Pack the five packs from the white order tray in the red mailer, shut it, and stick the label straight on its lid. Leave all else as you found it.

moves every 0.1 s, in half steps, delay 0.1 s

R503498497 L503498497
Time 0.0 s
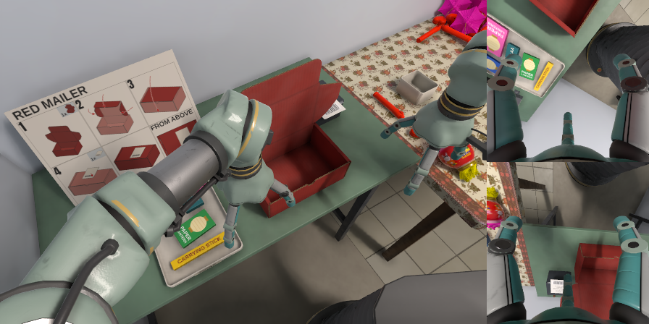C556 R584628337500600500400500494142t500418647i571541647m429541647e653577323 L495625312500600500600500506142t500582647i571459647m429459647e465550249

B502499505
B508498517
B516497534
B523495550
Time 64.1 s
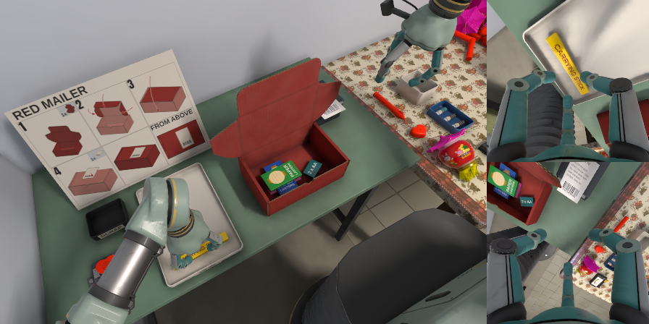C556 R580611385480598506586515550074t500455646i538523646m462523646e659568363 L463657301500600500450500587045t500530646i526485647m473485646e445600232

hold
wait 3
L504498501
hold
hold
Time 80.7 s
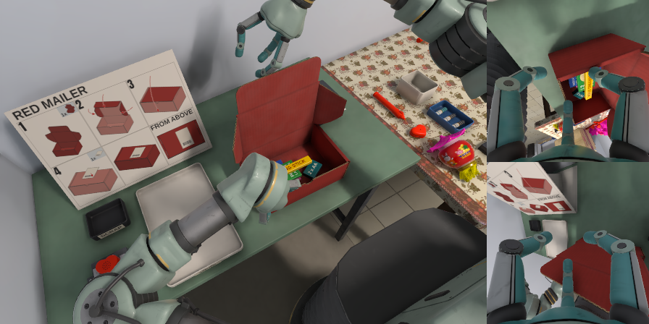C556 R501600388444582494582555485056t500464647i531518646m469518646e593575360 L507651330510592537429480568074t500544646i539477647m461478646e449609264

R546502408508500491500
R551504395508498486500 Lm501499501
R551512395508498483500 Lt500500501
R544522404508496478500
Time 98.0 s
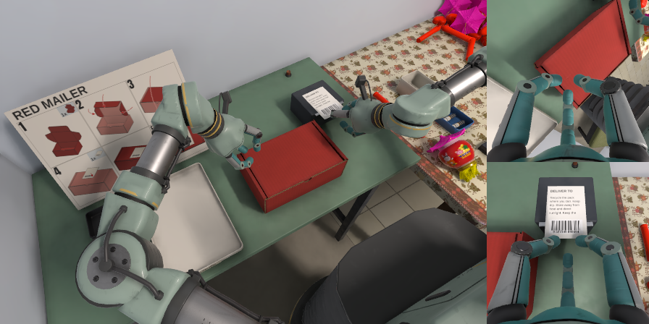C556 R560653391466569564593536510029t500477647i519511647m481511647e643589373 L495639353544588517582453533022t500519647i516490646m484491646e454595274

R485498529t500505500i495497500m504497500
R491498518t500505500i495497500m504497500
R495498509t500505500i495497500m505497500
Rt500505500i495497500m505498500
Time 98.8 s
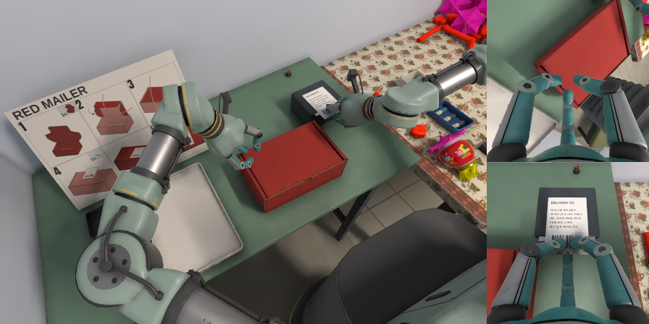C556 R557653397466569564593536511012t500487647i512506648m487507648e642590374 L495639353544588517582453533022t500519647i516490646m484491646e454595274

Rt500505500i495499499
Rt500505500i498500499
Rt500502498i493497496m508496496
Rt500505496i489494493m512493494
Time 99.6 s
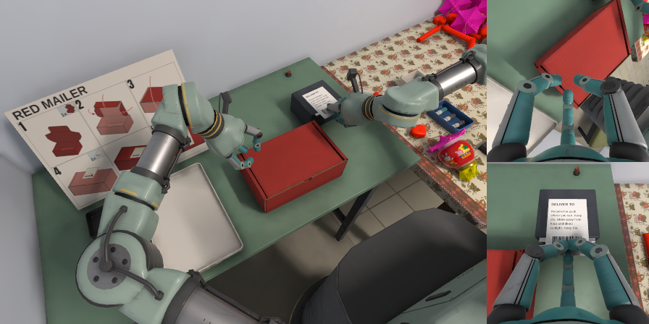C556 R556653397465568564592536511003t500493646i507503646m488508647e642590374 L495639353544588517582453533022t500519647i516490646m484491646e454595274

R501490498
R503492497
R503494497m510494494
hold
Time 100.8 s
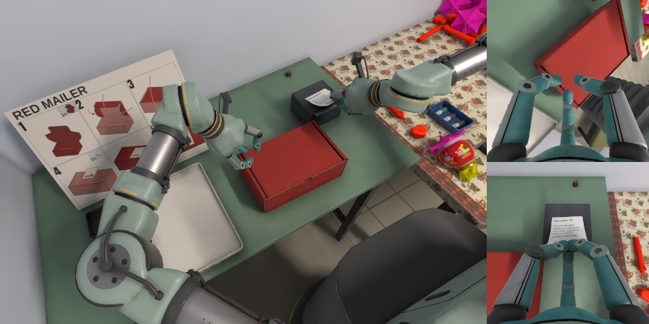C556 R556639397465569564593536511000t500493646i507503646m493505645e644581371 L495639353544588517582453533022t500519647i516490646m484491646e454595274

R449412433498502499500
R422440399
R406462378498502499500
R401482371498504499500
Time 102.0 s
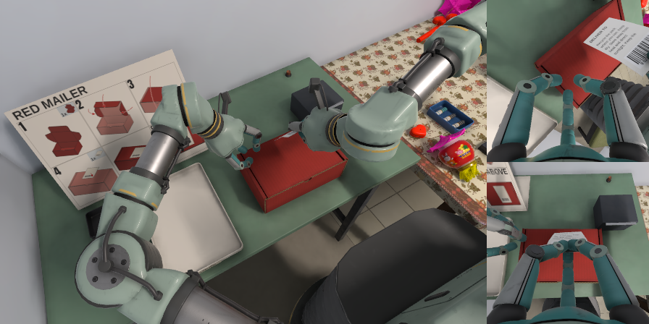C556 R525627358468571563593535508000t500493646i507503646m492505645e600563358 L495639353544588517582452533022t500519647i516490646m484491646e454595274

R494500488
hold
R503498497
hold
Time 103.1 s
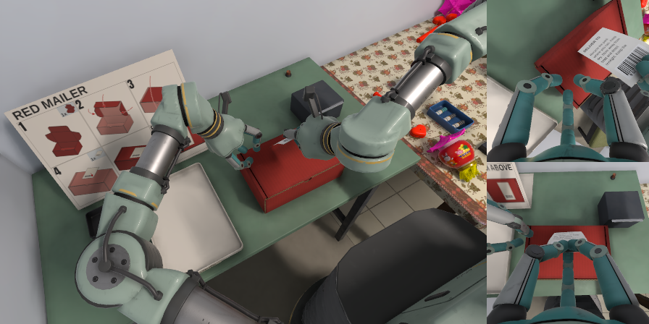C556 R523628355468571563593535508000t500493646i507503646m492505645e597564356 L495639353544588517582452533022t500519647i516490646m484491646e454595274

R503496500
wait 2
R504496498499504502500 L519496505503502503500
R504496495496508505500 L534494512
R505500494495510506500 L549494519505502504500
R506506489 L555494524505502504500
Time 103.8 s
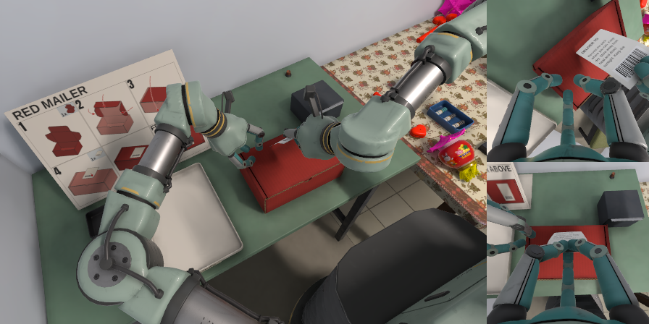C556 R524627355469571563593537505000t500493646i507503646m492505645e597564356 L497639354544588518582453532022t500519647i516490646m484491646e455595275

R510522485497506503500 L561496526505500504500
R511538480 L569498530
R513548477 L572502532
R513552477 L576504533
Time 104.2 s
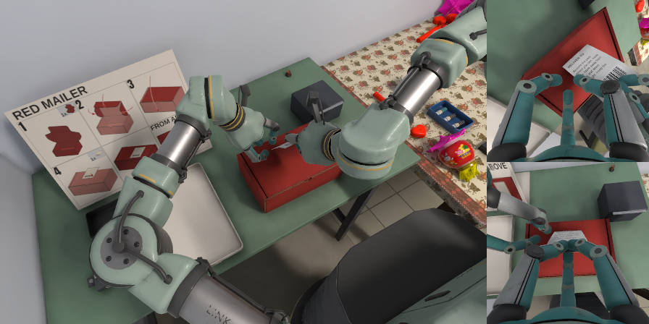C556 R524631353469571563592538502000t500493646i507503646m492505645e595565356 L506639358542589520583454531022t500519647i516490646m484491646e457595280

R513546480 L567506531
R512540482 L558506526
R511534483 L546512519
R510530485 L536516513
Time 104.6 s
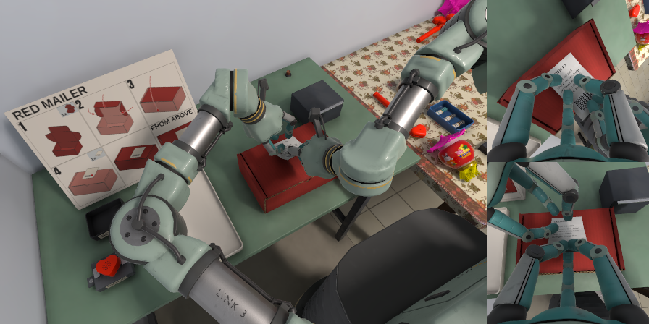C556 R526638350469571563592538501000t500493646i507503646m492505645e592569357 L516640363542589520583454531022t500519647i516490646m484491646e462595287

R508530486 L524524509
R507526488 L515530504
R505518491 L507534501
R504510495 L503534500
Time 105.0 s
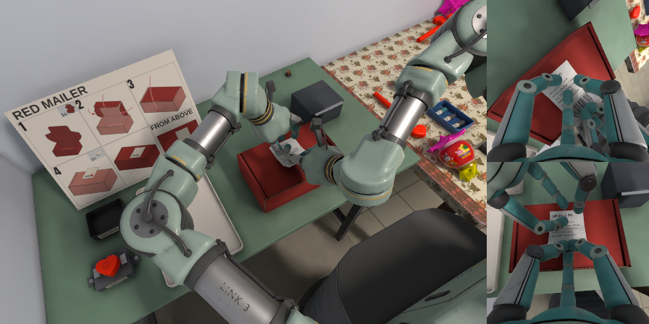C556 R527643348469571563592538502000t500493646i507503646m492505645e589571356 L519644365542589520583454531022t500519647i516490646m484491646e464597290

L501528498
L501524498
hold
Lm499498501
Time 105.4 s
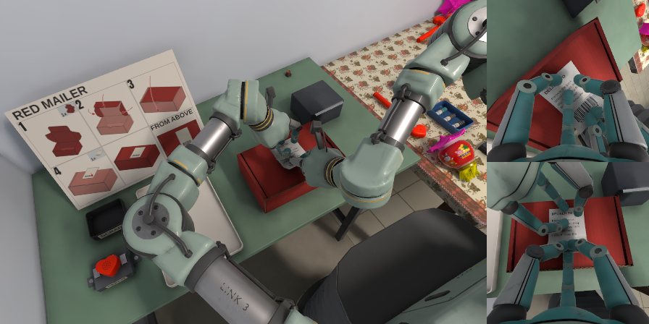C556 R527644348470571563592538501000t500493646i507503646m492505645e589572356 L519648365542588520583453531021t500519647i516490646m484492646e463600290

Li500499501
Lm499496502
hold
Lm498495502
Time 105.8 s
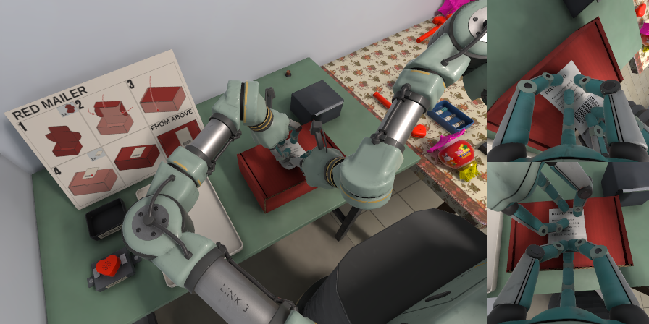C556 R527644348470571563592538502000t500493646i507503646m492505645e589572357 L519648365542588520583453531020t500519647i516492646m484493645e463600290

Rt500503498i494497497m504497498 Li500497502m498494503
Rt500501499i498499499m501499499
Rt500499500i501500500m499500500 Li501496502m498493503
Rt500498500i502501500m498501500 Lm498492502
Rt500497500i503502500m497502500
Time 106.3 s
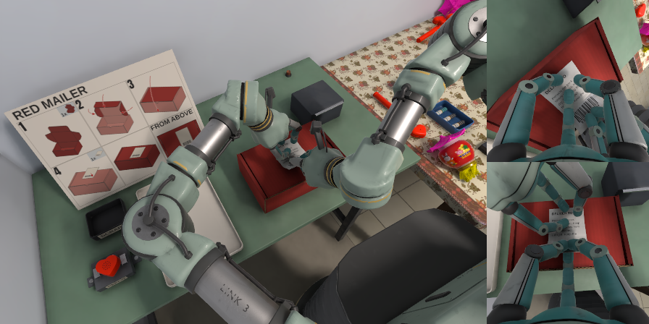C556 R527644348470571563592538502001t500493646i507503647m492505645e589572357 L519648365542588520583453531020t500519647i516492646m484493646e463600290

Rt500496500i503502500m496502500 Li502496501m497492502
Rt500489501i509506500m489506501 Lm497492502
Rm487507501 Lm497491502
Rm487506501 L504508498i502496502
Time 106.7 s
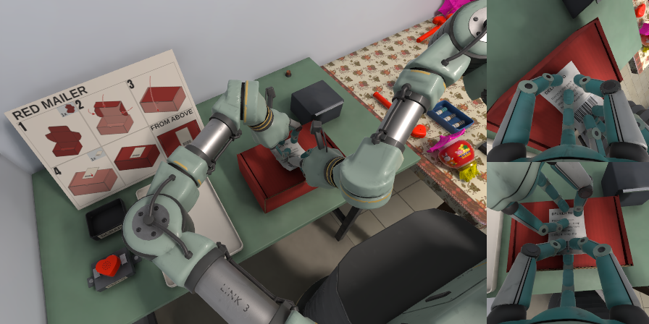C556 R527644348470571563592538501012t500487646i512506647m487508645e589572357 L519648365542588520583453531021t500519647i516491646m484492646e463600290

Rt500497500m491504500 Lm497491503
R504498495m494502500 Li503496502
R508498486i501501500 Lm497490503
R514500476m498499500 Li503496502
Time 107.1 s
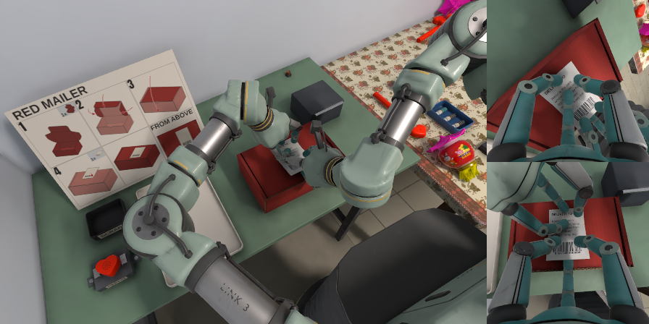C556 R527644348470571563592538501030t500479647i518510647m476515646e589572357 L519648365542588520583453531021t500519647i515491646m484492646e463600290

R521496458
R525490450499502502500m501499500 Li504496502
R519484469492518514500m505498500
R509484495481536526500m507497500 Lm496491503
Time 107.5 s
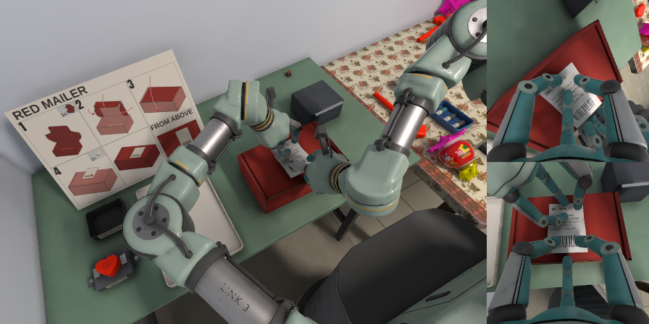C556 R529644345469571563592538502031t500479647i518510647m475514646e587571355 L519648365542588520583453531021t500519647i516491646m484491646e463600290

R503486515473550537500
R500488526469558542500e529522528 Li504496502
R498490524468558543500e528520525
R499494520470558543500e524524524
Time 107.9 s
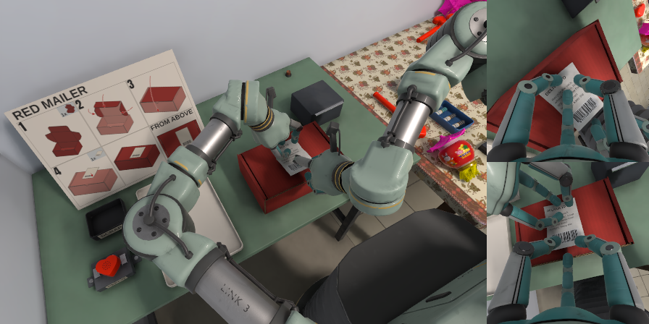C556 R530642344471573561583551478026t500479647i518511647m481511646e589574357 L520648365542588520583453531022t500519647i516490646m484490646e463600290

R499500517472556541500e521530525
R500506516471554539500e519528521 Lm495491503
R500510513473550537500 Li505496502
R500514510475548534500
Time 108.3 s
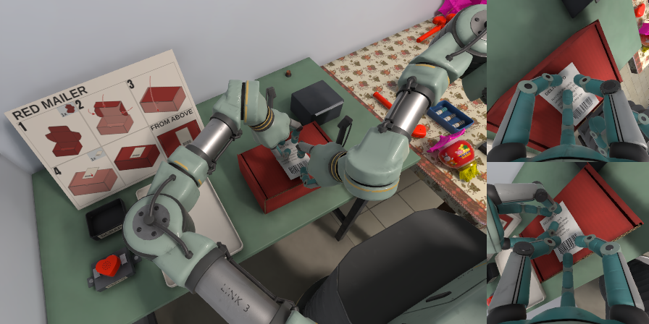C556 R530642347473577558559561447026t500479647i518511647m482511646e592577361 L520648365542588520583453531022t500519647i516490646m484490646e463600290

R501512506481534526500
R500506503
hold
R501498498499502502500
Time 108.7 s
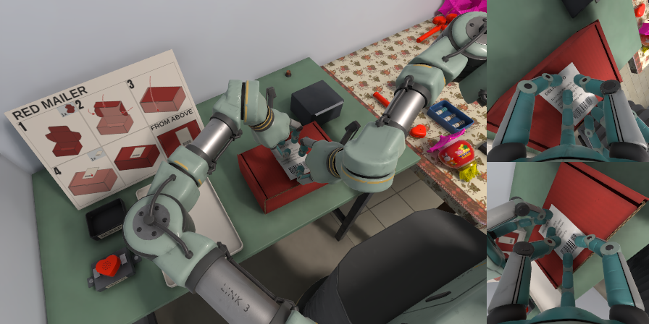C556 R530644348473579555537561430026t500479647i518511647m482511646e594581363 L520648365542588520583453531022t500519647i516490646m484490646e463600290

Lm494491504
Li506496503
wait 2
R501506498500502500500
R501514498e493500497
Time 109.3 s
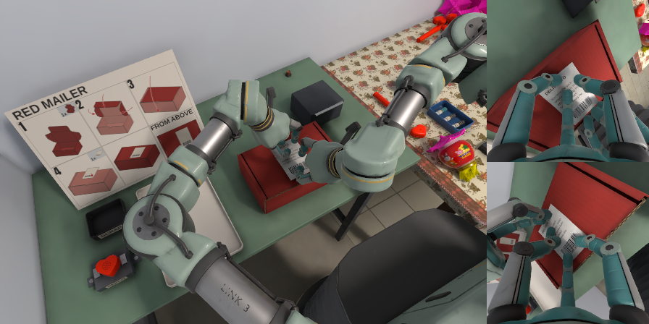C556 R530644348473579555535561429026t500479647i518511647m482511646e594582363 L519648365542588520583453531022t500519647i516490647m484490647e463600290

R501522498e491500495 Lm493491503
R500524500e491500495 L500508500
R500520500 L494494498
L482480491
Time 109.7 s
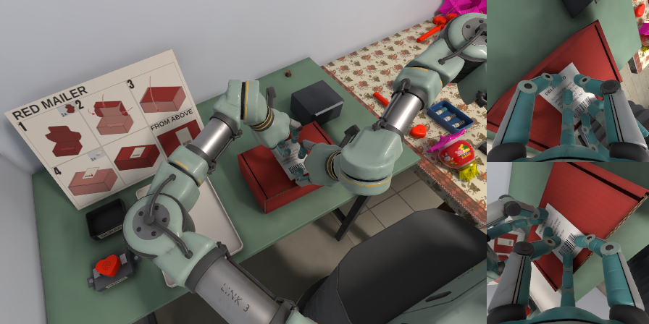C556 R530647348473579555535561429026t500479647i518511647m482511646e593581363 L519648365542588520583453531022t500519647i516490647m484490647e463600290

L454472471i505496502
L426470451500502500500i502498500
L404476428i497502498m501502499
L396486416498502499500i496503498m504507498
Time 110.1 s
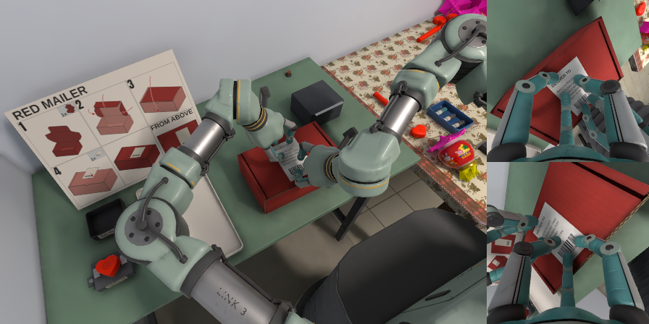C556 R529649348473579555535561429025t500479647i518510646m482510646e592582362 L514645362542589520583454531032t500519647i521487649m478482649e461599286

L406500419496502499500m505507498
Rm499501501 L426512433494502498500i498502499m504505498
Ri500502501 L454522455
R502498504m499502501 L477528474496500499500
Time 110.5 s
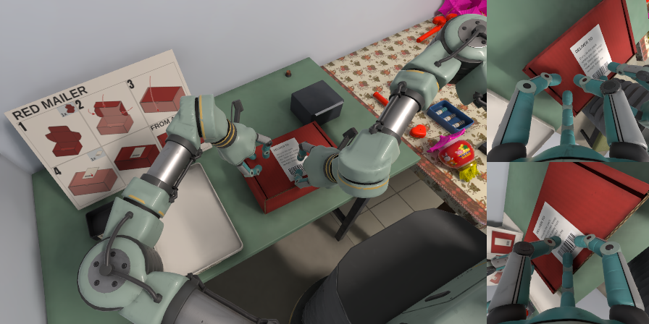C556 R529649348473579555535561429025t500479647i518510646m482510646e592582363 L499644350543588519583453530024t500519647i518490647m482489647e453599272

R493498525 L492524488
R481498549
R470498569
R466498578
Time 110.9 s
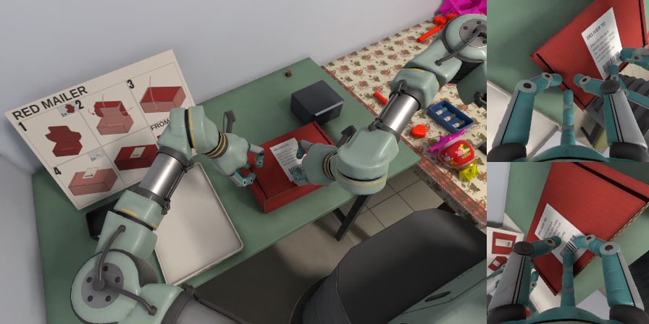C556 R528649350473579555535561429025t500479647i517510647m482510646e593582363 L496648347543588517583453531022t500519647i517491646m484491646e451601269

R463498584i502502501m498501501 Li499499501
R464498586
R460498575 Li499498501m500498501
R456498557m498502501
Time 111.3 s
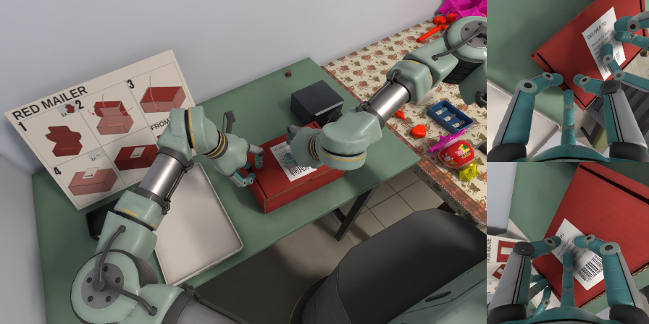C556 R523648362474580555535561429025t500479647i517510646m482510647e596585365 L496648347543588517583453531021t500519647i517492646m484492646e451601269

R462500521502500501500 Li499497501m500497502
R474500487i502502501
R498502452 Li499496500m500496501
R519502428
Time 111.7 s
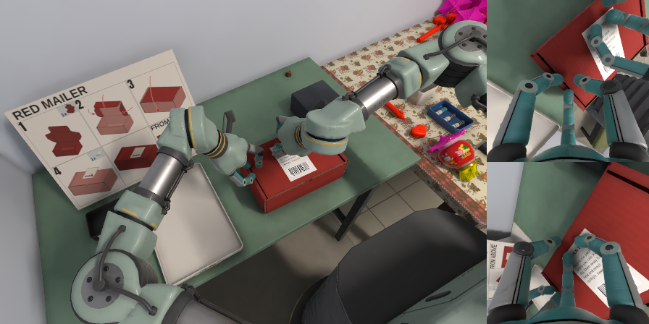C556 R517648368474579555535561429026t500479647i519510647m482510647e594586365 L496648347543589517583453531021t500519647i516492647m484492647e451601269

R535502415 Li500496500
R543502411 Lm499495501
R544502410m499503501 Li501496501
R543502414 Lm499495501
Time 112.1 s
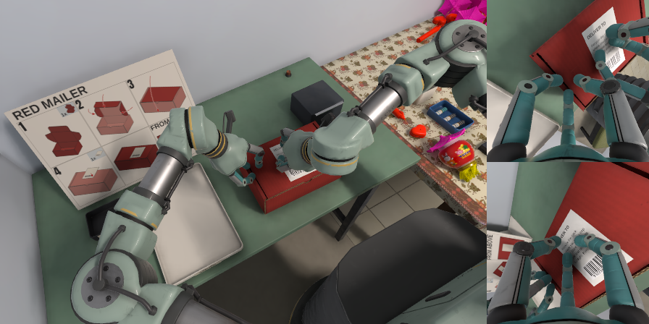C556 R520648357473579555535561429026t500479647i519510647m481510647e592584363 L496648347543588517583453531021t500519647i516491646m484492646e451601269

R533502434
Lm499495501
R511500483i500503500
Lm498494502
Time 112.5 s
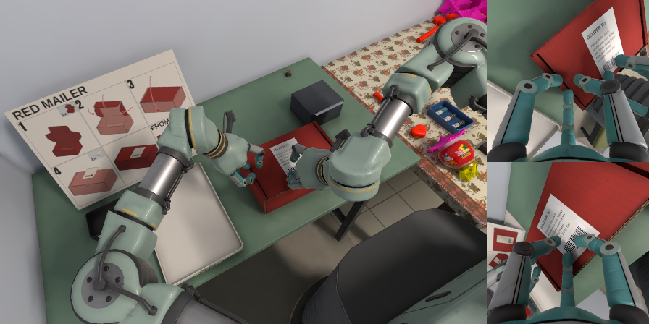C556 R525649346473579555535562429026t500479647i519510647m481510647e589582361 L496648347543588517583453531021t500519647i516491646m484491646e451601269

hold
Rm500503500 Li502496502
L503502500
R503492497i501502501 L503496500
R503480497m500503500 L503484500m498494502
R501462498 L503466500
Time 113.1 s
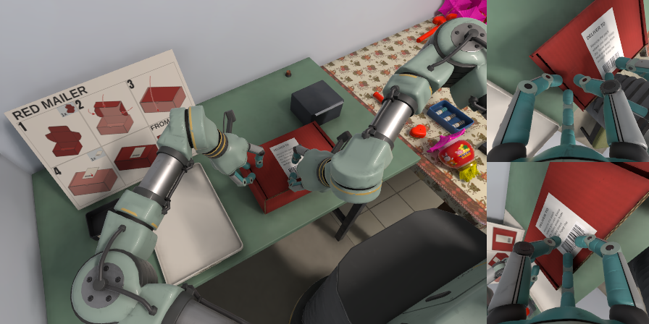C556 R526649345473579555535561429026t500479647i518511646m482511646e589582360 L496648347543588517583453531022t500519647i516490646m484491647e451601269

R507442498t500495500i504502500m496502500 L500446497t500503500i506496501m495493501
R528420494t500487500i511505500m489504500 L497422485t500512499i511496499m489495499e503452493
R556400488t500484500i514506500m486506500 L491406470t500516500i513495499m487496499e499448479
R579390484m489505500 L485400457
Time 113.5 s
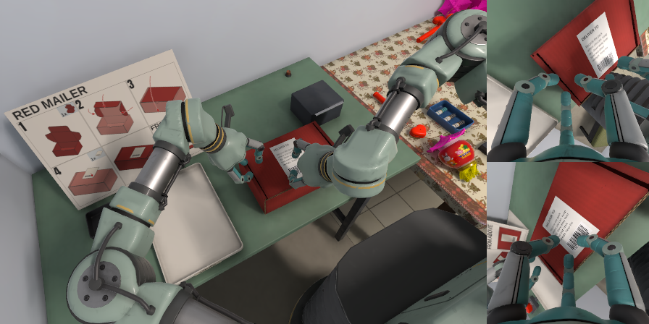C556 R526642345473579555535561429036t500474647i522514647m478514647e590577360 L495642347544588517583453531034t500523647i521486648m479484648e452597269

R590390480 L484406453m494499499
R590408480i502501499 L482420455
R583428482 L483438461
R571454485 L485458465
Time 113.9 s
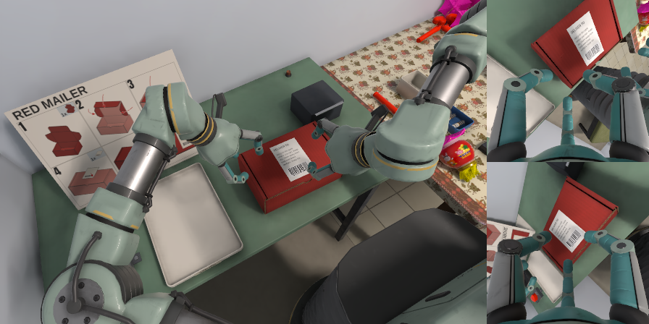C556 R536628343473579555535561429059t500462647i533519647m468519647e602565360 L493629341543589517583453531055t500535647i530482647m469482647e451590263

R557474490 L488474470
R538488492
hold
R510496498
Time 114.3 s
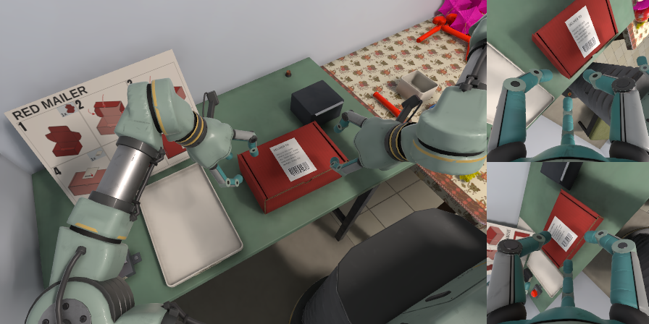C556 R548620341473579555535561429060t500462647i533519646m467519647e609561360 L490623335543588517583453531056t500536647i531482647m469482646e450587259

hold
hold
hold
hold
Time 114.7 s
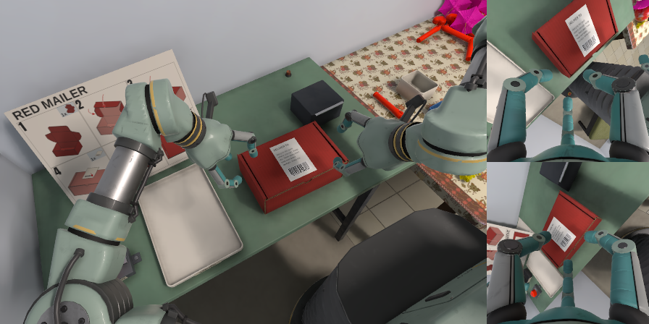C556 R548620341473579555535561429060t500462647i533519646m467519647e610561360 L490623335543588517583453531056t500536647i531482647m469482646e450587258

hold
hold
hold
hold
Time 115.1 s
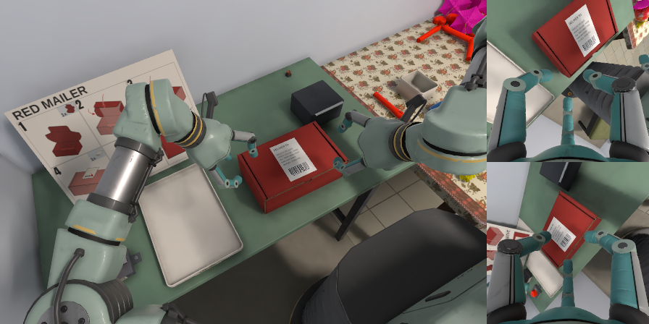C556 R548620341473579555535561429060t500462647i533519646m467519647e610561360 L490623335543589517583453531056t500536647i531482647m469482646e450587258

done
